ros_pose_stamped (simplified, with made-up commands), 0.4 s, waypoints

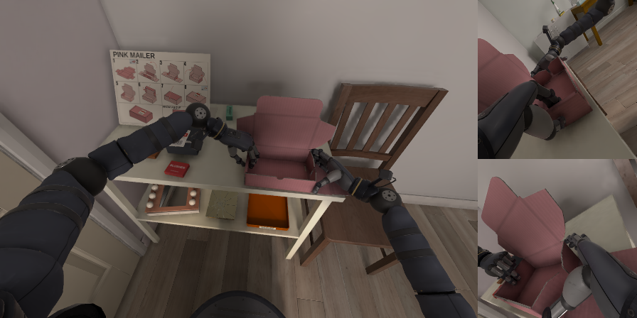R 544 -177 801, 2 98 -18, 100 0 7, 96, tips 15 -37 107, 21 129 107, 4 130 108, -12 130 105, -31 127 81. L 543 26 806, -2 -24 -97, 4 97 -24, 10, tips 16 -36 122, 24 -62 126, 7 -61 127, -10 -44 58, -22 -41 52. Base. Head 6 47. Camera 128 9 1272, 68 7 -73, 10 -99 0
right_pose: {position: {x: 0.5444, y: -0.1765, z: 0.8014}, orientation: {x: -0.528, y: -0.558, z: -0.473, w: 0.432}}
right_gripper: {position: 0.0960}
right_thumb: {thumb_x: 0.0152, thumb_y: -0.0366, thumb_z: 0.1066}
right_index: {index_x: 0.0213, index_y: 0.1294, index_z: 0.1068}
right_middle: {middle_x: 0.0039, middle_y: 0.1301, middle_z: 0.1085}
right_ring: {ring_x: -0.0124, ring_y: 0.1305, ring_z: 0.1046}
right_little: {little_x: -0.0312, little_y: 0.1268, little_z: 0.0807}
left_pose: {position: {x: 0.5433, y: 0.0258, z: 0.8061}, orientation: {x: -0.022, y: -0.992, z: 0.120, w: 0.010}}
left_gripper: {position: 0.0100}
left_thumb: {thumb_x: 0.0156, thumb_y: -0.0363, thumb_z: 0.1224}
left_index: {index_x: 0.0242, index_y: -0.0616, index_z: 0.1257}
left_middle: {middle_x: 0.0066, middle_y: -0.0610, middle_z: 0.1267}
left_ring: {ring_x: -0.0102, ring_y: -0.0443, ring_z: 0.0580}
left_little: {little_x: -0.0223, little_y: -0.0406, little_z: 0.0518}
base: {forward: 0.0000, left: 0.0000, turn_left: 0.000}
head: {pan: 0.103, tilt: 0.820}

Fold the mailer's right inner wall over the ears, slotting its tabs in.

right_pose: {position: {x: 0.5439, y: -0.1934, z: 0.8092}, orientation: {x: -0.553, y: -0.569, z: -0.457, w: 0.402}}
right_thumb: {thumb_x: 0.0153, thumb_y: -0.0364, thumb_z: 0.1067}
right_index: {index_x: 0.0212, index_y: 0.1294, index_z: 0.1068}
right_middle: {middle_x: 0.0039, middle_y: 0.1297, middle_z: 0.1088}
right_ring: {ring_x: -0.0120, ring_y: 0.1299, ring_z: 0.1052}
right_little: {little_x: -0.0331, little_y: 0.1283, little_z: 0.0766}
left_pose: {position: {x: 0.5367, y: 0.0077, z: 0.8541}, orientation: {x: 0.030, y: -0.997, z: 0.074, w: 0.007}}
left_gripper: {position: 0.0485}
left_thumb: {thumb_x: 0.0156, thumb_y: -0.0156, thumb_z: 0.1243}
left_index: {index_x: 0.0232, index_y: -0.0790, index_z: 0.1256}
left_middle: {middle_x: 0.0066, middle_y: -0.0792, middle_z: 0.1253}
left_ring: {ring_x: -0.0101, ring_y: -0.0402, ring_z: 0.0630}
left_little: {little_x: -0.0211, little_y: -0.0395, little_z: 0.0573}
head: {pan: 0.102, tilt: 0.820}
